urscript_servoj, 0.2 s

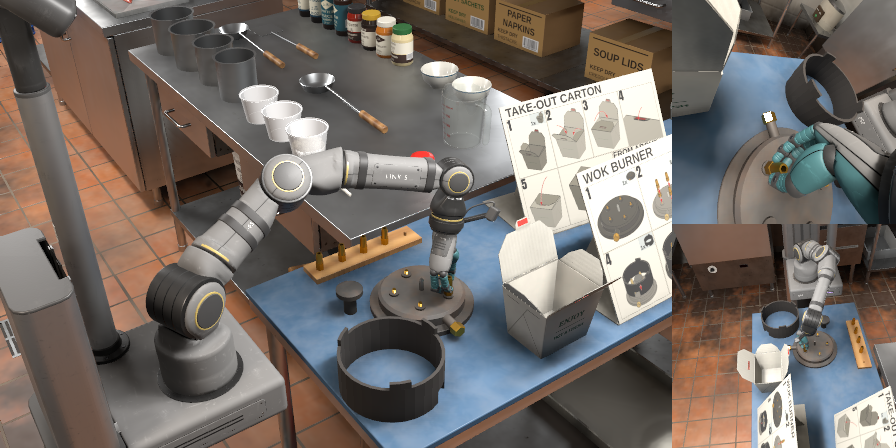R joints -23 61 -54 61 34 89 132, 556 -65 951, 31 14 -94, -85 -40 -34, 12, tips 11 28 104, 20 51 105, 5 53 105. Torso joints 575. Base. Camera -234 -1020 1906, 42 72 -55, 85 -53 -5
servoj([-0.3930, 1.0657, -0.9493, 1.0611, 0.5886, 1.5524, 2.3120])
rq_move(218)
set_thumb([0.011, 0.028, 0.104])
set_index([0.020, 0.051, 0.105])
set_middle([0.005, 0.053, 0.105])
set_torso([0.575])
set_base([0.000, 0.000, 0.0000])

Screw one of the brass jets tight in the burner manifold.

servoj([-0.3803, 1.0722, -0.9455, 1.0439, 0.6000, 1.5702, 2.3423])
rq_move(208)
set_thumb([0.011, 0.026, 0.104])
set_index([0.020, 0.053, 0.105])
set_middle([0.005, 0.056, 0.105])
